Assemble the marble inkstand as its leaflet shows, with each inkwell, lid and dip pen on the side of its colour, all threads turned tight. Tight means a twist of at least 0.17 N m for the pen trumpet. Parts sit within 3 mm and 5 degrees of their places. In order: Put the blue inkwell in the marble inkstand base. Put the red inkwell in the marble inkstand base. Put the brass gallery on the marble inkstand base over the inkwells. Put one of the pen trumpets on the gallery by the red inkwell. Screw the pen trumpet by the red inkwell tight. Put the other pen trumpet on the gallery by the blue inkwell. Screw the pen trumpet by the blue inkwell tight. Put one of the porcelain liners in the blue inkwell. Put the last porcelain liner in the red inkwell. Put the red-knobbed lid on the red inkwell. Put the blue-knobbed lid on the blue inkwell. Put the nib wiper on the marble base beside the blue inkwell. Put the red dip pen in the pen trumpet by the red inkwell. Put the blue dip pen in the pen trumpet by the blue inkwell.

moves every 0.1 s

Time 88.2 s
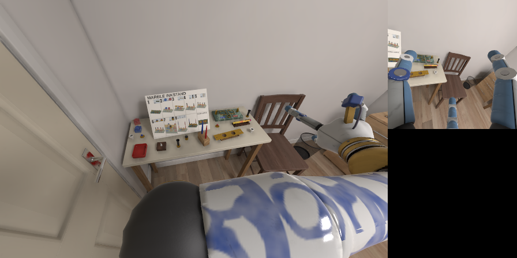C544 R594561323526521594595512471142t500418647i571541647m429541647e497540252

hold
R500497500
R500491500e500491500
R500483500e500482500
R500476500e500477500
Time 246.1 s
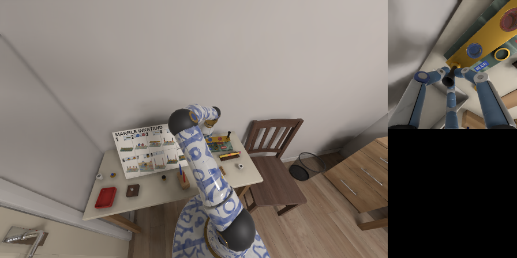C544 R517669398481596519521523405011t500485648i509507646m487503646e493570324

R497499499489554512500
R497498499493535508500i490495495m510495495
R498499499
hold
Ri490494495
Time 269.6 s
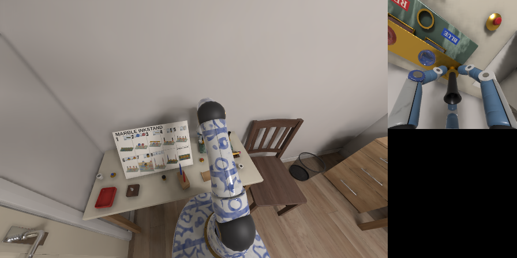C544 R516677399499600499401499483026t500480647i518510647m481511646e516568333

Rt500499500i496498500m503498500
Rt500499500i500500499m503498501
R499502500500500501500m503498501
R500502500i501501500m504498500
Rm505497500
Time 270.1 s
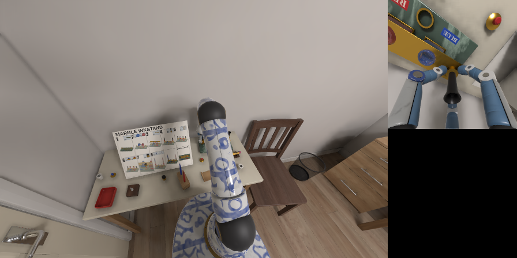C544 R516677399498600499402498483023t500479647i518511647m486508647e517568333

Rm505497500
Rt500507497i492495496m508495495
Rt500515493i483490490m516491489
Rt500521489i477487485m523487483
R500501499500504500500i478487487m522487485
R500501499500513500500t500519491i480486487
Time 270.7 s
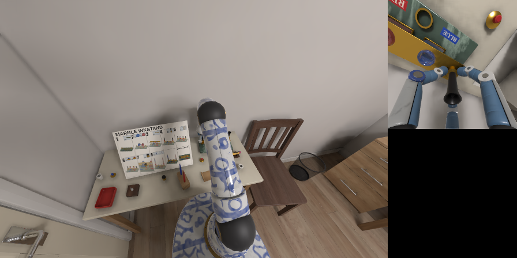C544 R516677399498600499401498485018t500481646i515511645m488507646e516568333

R500501499499519500500t500518491e491502500
R500501499499521500500
R500501499500517500500
R500501498500509500500i478489488m518484486
hold
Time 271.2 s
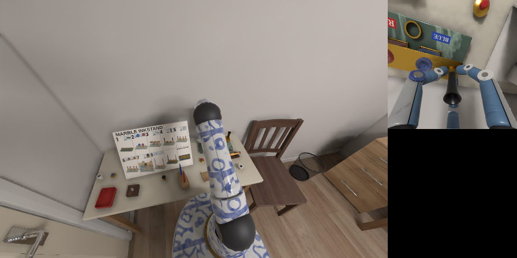C544 R516677400499600499401499514018t500482645i517507645m491509645e513569333

Ri477491487m517482486
hold
R500501498500504500500m516481486
R500501498500510500500
R500501498499511501500
R500501498499507501500i477493487m515480485
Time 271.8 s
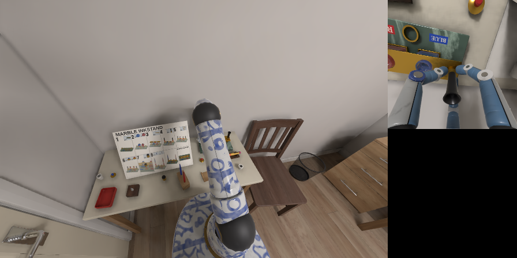C544 R516677400499600499403499523018t500482645i517506645m491510645e513569333

hold
Ri476494487m514478485
hold
R499500498500503500500i476495487m514477485
R499500498500506500500
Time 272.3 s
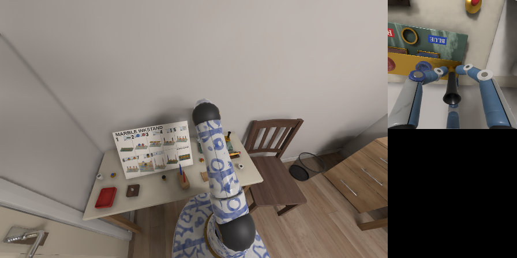C544 R516677400499600499404499526017t500482645i517506645m491510645e512569333

R500501498500507500500i476496488m513476485
hold
hold
R500500498499505501500t501518491i476496488m513474484
R500500498499509501500
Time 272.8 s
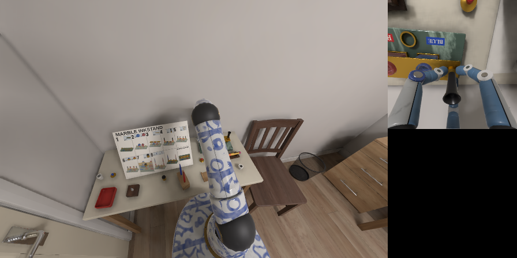C544 R516677399498600499406499535017t500482645i516507645m491510645e512569332

Rt501518491i477497488m513473484
R499501498500503500500
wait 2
Rt500510496i489497495m507486493
R500500498t500501500i500499500m501500500
Rt500499500i501500500m499500500
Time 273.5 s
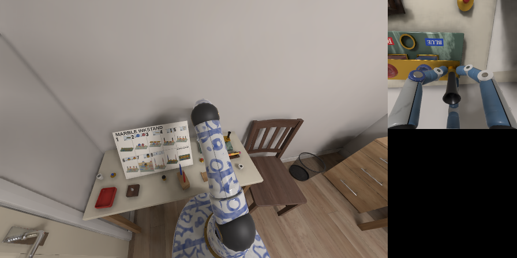C544 R516677400499600499407499538019t500481646i517508645m490511646e511569332

Rt500498500i501501500m498500500
Rt500498500i501501500
Rt500497500i502502500m498500500
Rt500490500i508505501m487504500
Rt500486500i509506501m482506500
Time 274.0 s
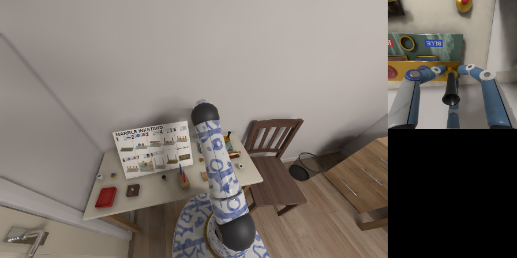C544 R516677399498600499408499539031t500474646i521511646m484513646e511569333

Rt500485500m480506500
Rt500489500m484504500
Rt500493501i502502501m495500501
Rt500497501i501501500m502499501
Rt500499501i501501500m505498501
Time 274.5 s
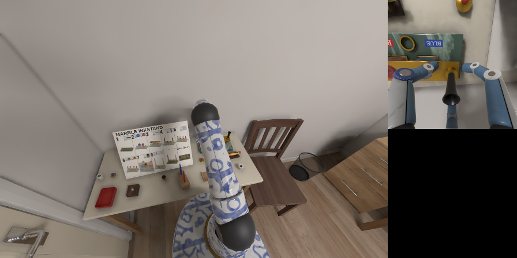C544 R516677399498600499408499539055t500462646i527515647m468517646e511569333

Rt500501501m505499500
Rt500502501
Rt500502501
Rt500503500
Rt500503500
Rt500504500
Rt500504500
Rt500504500
hold
Rt500503499
R499500500
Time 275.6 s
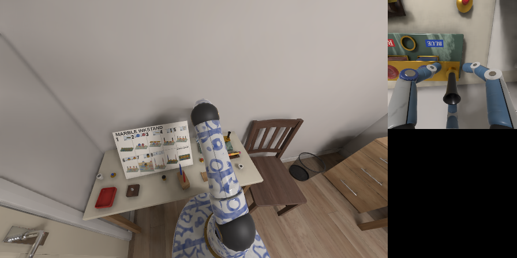C544 R516677399499600499408499539048t500467647i527515646m473516646e511569333

R499491500
R500475500
R503461498501505500500
R507455495502513499500
R514462488503526497500
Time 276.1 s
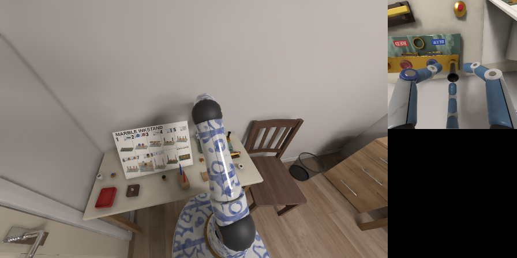C544 R517663398499600501411499547047t500469646i527516646m473516646e512561326

R522477481504540495500e488481476
R527490478506548495500e484485477
R529497476508551496500e484488478
R531501475510551496500
R531503475511551497500
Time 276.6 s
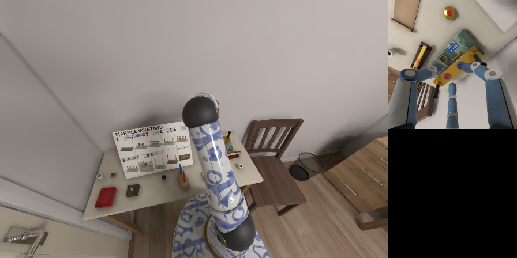C544 R532657387511599509475494597047t500469646i527516646m473516646e505553315

R531504476513551498500
R531505475514551499500
R530506475515551500500
R530507476517550501500e480504492
R530508476518549501500
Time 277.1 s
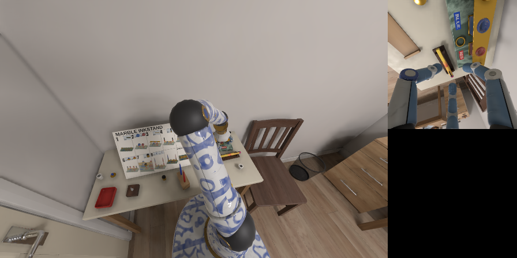C544 R548660374524595518562470573047t500469646i527516646m473516646e498551308

R530509475520549502500
R530511476521548502500
R530513477522547503500
R528515478524546502500
R528518478525545501500
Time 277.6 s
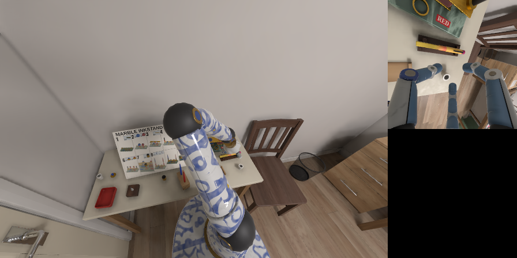C544 R565666362540588526591463484047t500469646i527516646m473516646e495553308

R526523478521538499500
R522525482516528496500e557493521
R516524488512519495500
R507520494506509496500
R503514497501503497500
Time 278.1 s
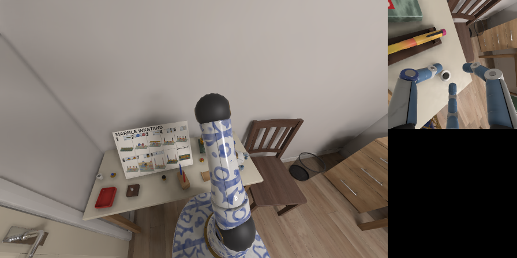C544 R575677354558577526570469436047t500469646i527516646m473516646e515553319

R502507499
R500502500
hold
hold
hold
R504504497
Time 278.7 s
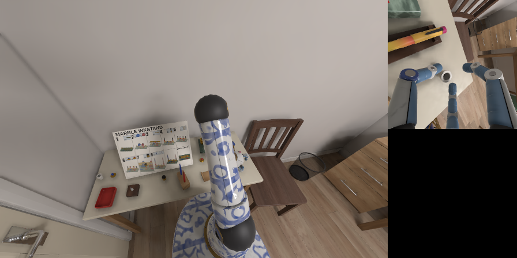C544 R576679353559577525569468435047t500469646i527516646m473516646e514555321

R507509494499500501500
R506512494
R502511497
R500507499
hold
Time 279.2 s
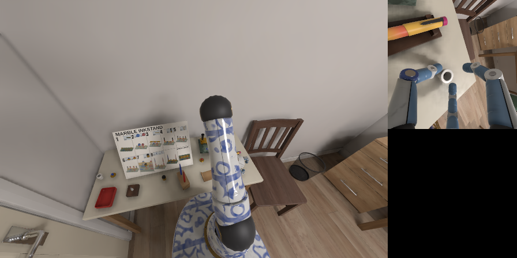C544 R578684351559577524569468436047t500469646i527516646m473516646e518558325

hold
hold
Rt500506501m504497501
hold
Rt500507500
Rm505497499
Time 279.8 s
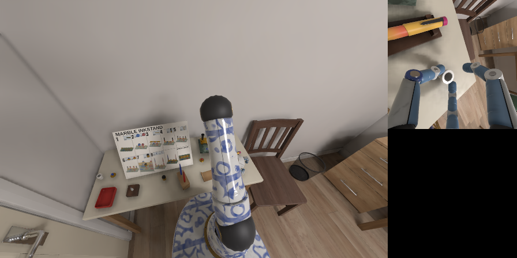C544 R578684351559577524569468436040t500475647i527516646m476514647e518558325

hold
Rm504498499
Rt500503500m505496499
Rt500504500m505496499
Rt500505499m505495499
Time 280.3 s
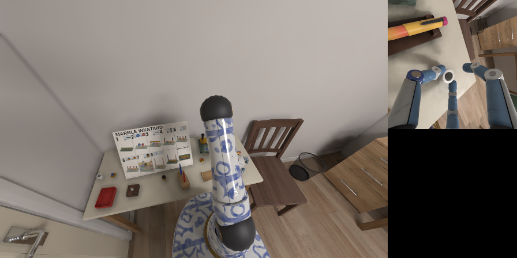C544 R578684351559577524569468436037t500476647i527516646m480513647e518558325

Rt500506498m505494498
hold
Rt500506497m505492497
R500499500
R500493501500499500500
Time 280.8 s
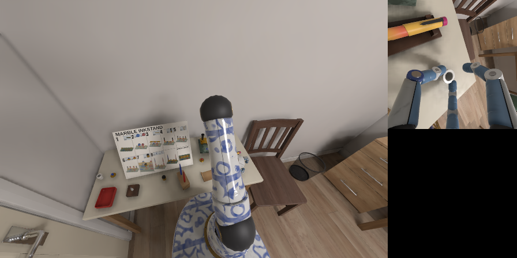C544 R578684351559577524569468436036t500477647i527516646m480512647e518558325

R499485502499497501500
R492474508498490503500
R484466517496482504500
R475467526495475505500
R467473535496470505500
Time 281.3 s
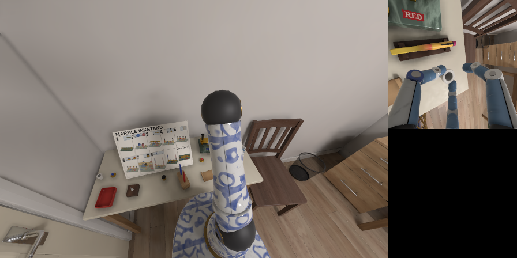C544 R569670361544582535587470461037t500477647i527516646m479512647e518546311

R463480541498468504500
R460484543500466503500
R458488545502466502500
R458490546504466501500
R458494546507467500500
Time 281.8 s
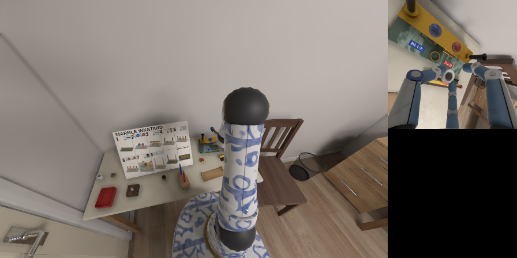C544 R547663384514582555594472518037t500477646i527516646m479512647e530542306

R459497543508470499500
R462503539507477500500
R468508533506485500500
R479510522504492501500
R488509511
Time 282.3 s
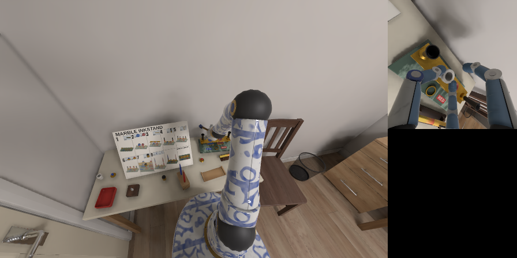C544 R531665401497577564584468543037t500477646i527516646m479512647e538549315

R496505504
hold
hold
hold
hold
R500501499501500499500
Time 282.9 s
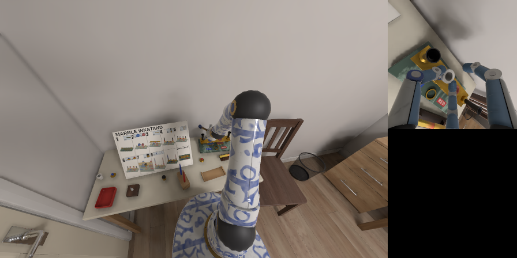C544 R530666402496577564585468543037t500477646i527516646m479512647e539550317

R501501499
R501502499502500499500
R501503498502500499500
R501506498502500499500
R501509499501500499500
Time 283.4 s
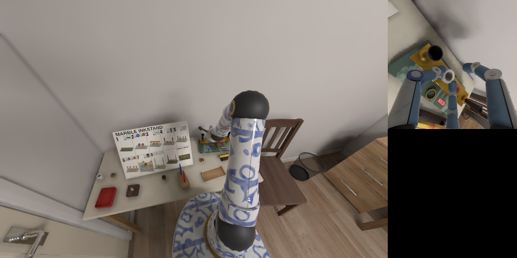C544 R531667401498575566584465542037t500477646i527516646m479512647e538551318

R500513500
R500515500
R500513500
R500507500
hold
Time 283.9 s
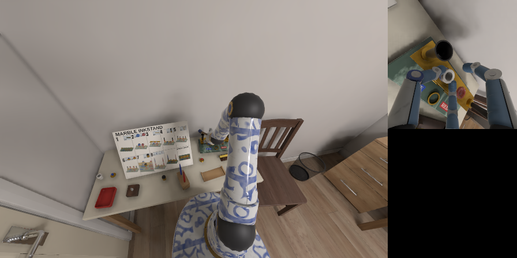C544 R531674401498574567584464542037t500477646i527516646m479512647e538555323

R500501499
hold
hold
hold
R500499500t500500501m500499500
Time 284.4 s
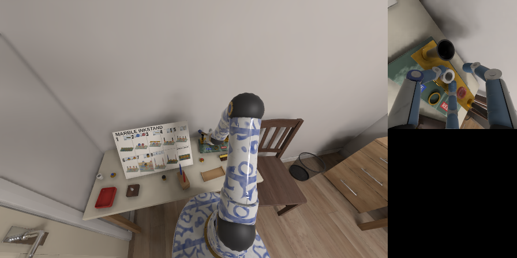C544 R531674401498574567584464542037t500477646i527516646m479512647e539555323

Rt500499500m501500500
R500497500i501501500m499500500
R500494499t500499499i502501500m499501500
R499485491500499500500t500498500i503502500m498501500
R497475482499498500500t500497500i503502500m497501500
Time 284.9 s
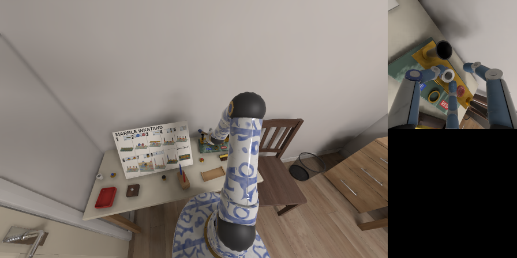C544 R531671399498574567584464542041t500475647i529517647m478514648e539552320

R490470467498496500500t500494500i503502500m494503499
R481471454498494500500i501501500
R470475450497492500500i499500500m497502499
R461479451497490500500i498498500
R453483456497489500500i497498500
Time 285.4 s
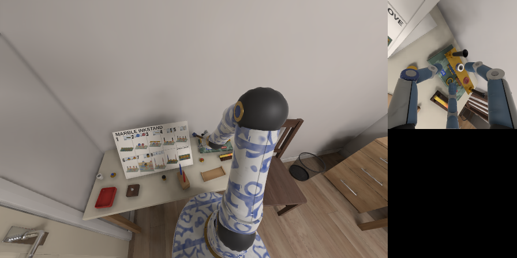C544 R519657377491577564578466553050t500469647i530518647m473516647e534538298

R447487459496489500500i497498500
R443490463496488500500m500499500
R441492467497487501500
R439494470497486501500
R436497472497485501500
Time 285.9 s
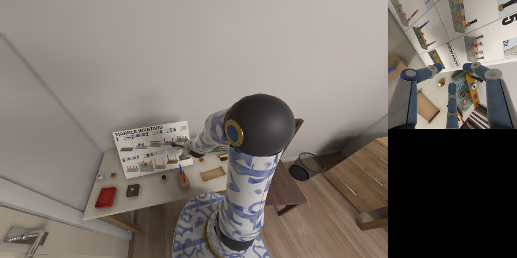C544 R489652358478580556564469570047t500469647i528516646m473516647e525534284

R435498475498485502500
R434499476499485503500
R433500477499484503500
R431501478500484503500
R431503480500484503500
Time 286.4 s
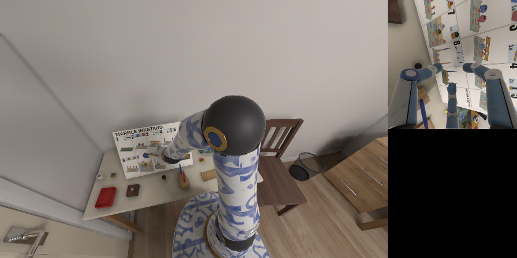C544 R455652346461579547544471585047t500469647i527516646m473515647e516536287

R431505482501484503500
R433506484502485504500
R432507485502485505500
R432508486502485505500
R433510487503486505500
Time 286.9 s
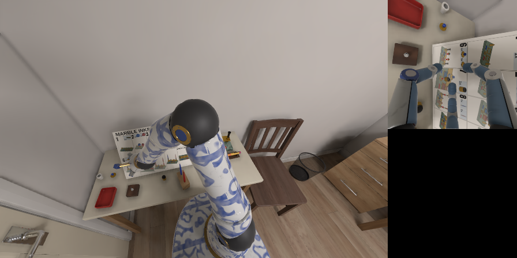C544 R419656337446576536521471593047t500469647i527516646m473515647e500544297

R433512488503487505500
R434514490503488505500
R434516492504489505500
R434518493504489505500
R436522495504490505500
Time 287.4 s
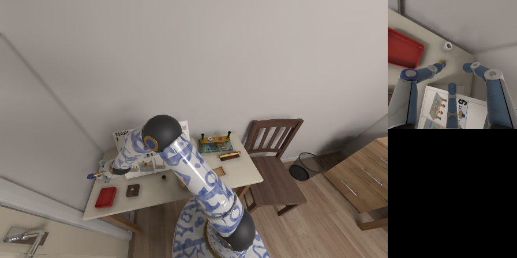C544 R384664332434570528504466594047t500469647i527516646m473515647e481561304

R439525497504491504500
R446528500503493504500
R455528502502494504500
R471522503502496503500
R485514502
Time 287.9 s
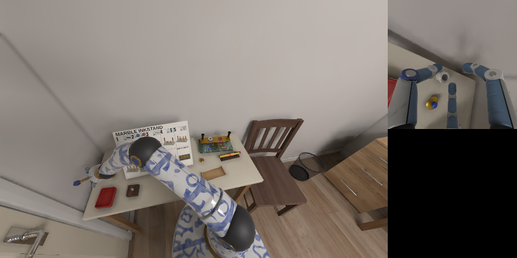C544 R359677332427565522495462592047t500469647i527516646m473515647e465583306

R495507501
hold
hold
hold
hold
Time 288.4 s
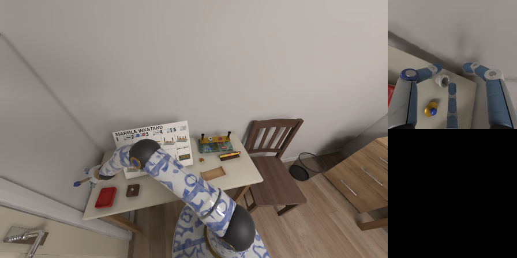C544 R357679332427564522495462592047t500469647i527516646m473515647e464585307

R501502503
R503504507
R504509509500500501500
R503512509
R502511506
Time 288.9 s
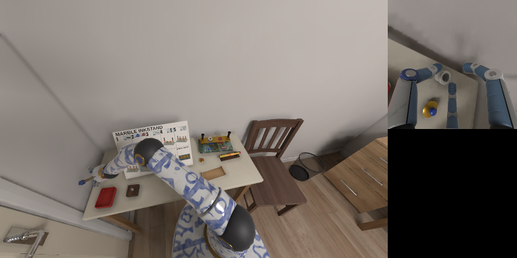C544 R358683336426564523495462592047t500469647i527516646m473515647e466589310

R501507502
R501504499499500500500
hold
hold
Rt500507500m505498500
hold
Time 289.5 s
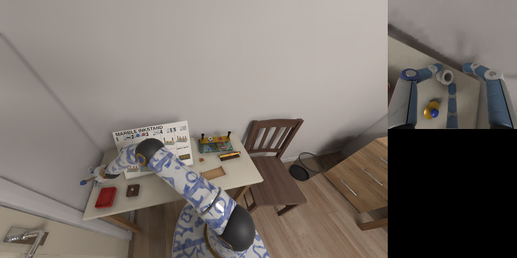C544 R359684336426564522495462592046t500470647i527516646m473515647e466591312

Rt500507500m505498500
Rm505497500
Rt500502500
Rt500503499m505496499
Rt500504499m505495499
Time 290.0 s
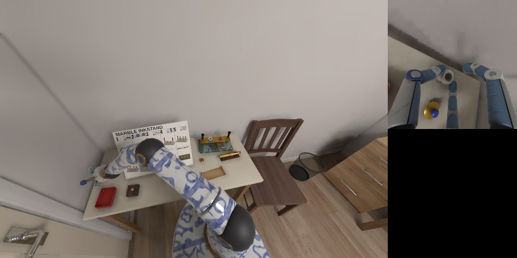C544 R359684336426564522495462593038t500476647i527516646m479513647e466591312

Rt500506499m505494498
Rt500507498m506493497
Rm505492497
Rt500507497
hold
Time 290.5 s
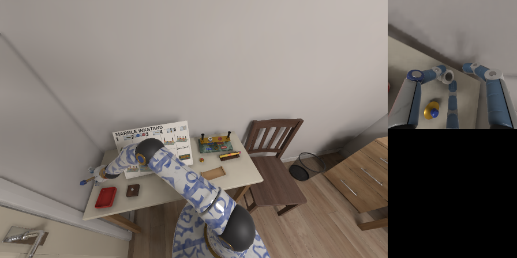C544 R359684336426564522495462593037t500477647i527516646m479513647e466591312

R500498500
R501492500
R502482500500501500500
R507466502499504498500
R514451504498506497500
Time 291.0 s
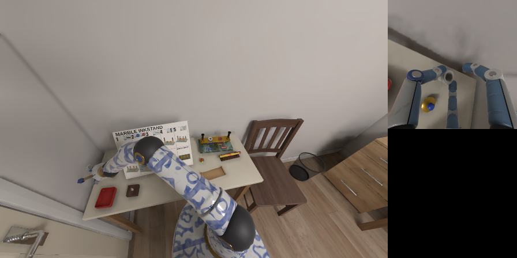C544 R360676336427565523497463593037t500478647i527516646m479513648e467583308

R526445506497508496500
R537446510497510496500
R545452512497511496500
R552458514497511496500
R557463516497511495500
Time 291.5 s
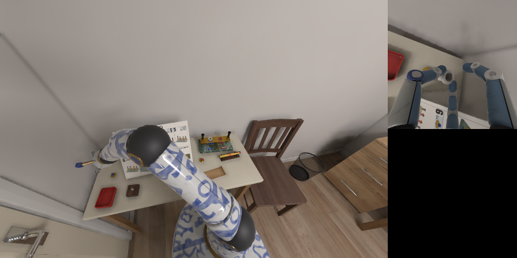C544 R380651341435570531510467594037t500478647i527516646m479513648e478557293

R559468516497511495500
R560473516497511496500
R563476516497511496500
R565480517498511496500
R564484517498511496500
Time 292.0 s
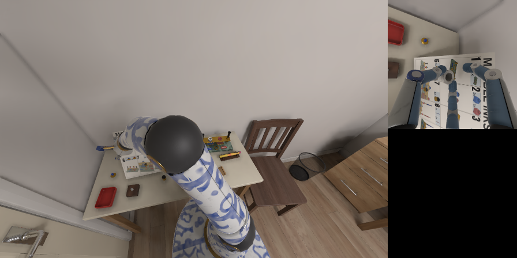C544 R412636349446575539526470592037t500478647i527516646m479513648e496541282

R559492516499509497500
R552497514499507498500
R538502511
R522504507
R509504503
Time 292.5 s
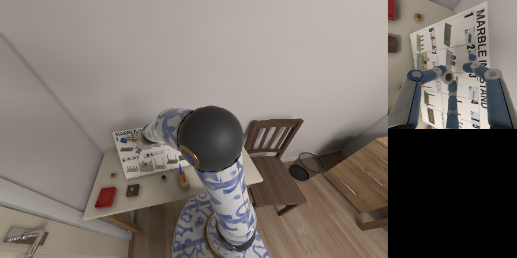C544 R435634355452576543534471590037t500478647i527516646m479513648e508536281

R503502501
R501501500500500499500
hold
R500500500
hold
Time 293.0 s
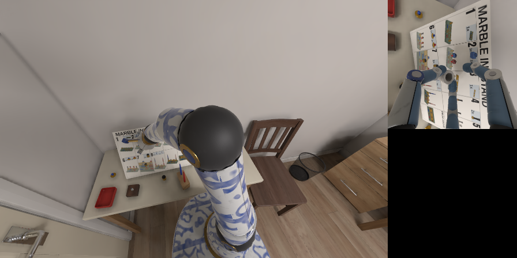C544 R435635355453577543534471590037t500478647i527516646m479513648e508537281

hold
B496502500
B489505500
B482509500
B475512500
